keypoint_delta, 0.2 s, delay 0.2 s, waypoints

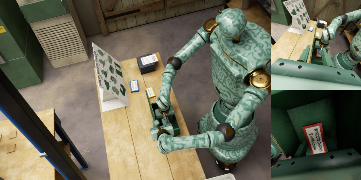R -29 1499 927, 1 100 0, -98 0 -21, 54. L -63 1261 773, -18 46 87, 98 0 20, 39. Base. Camera 2316, -12 78 62, 99 15 0

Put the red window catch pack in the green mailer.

R500501500512499503489500498 L500500500 B500500500
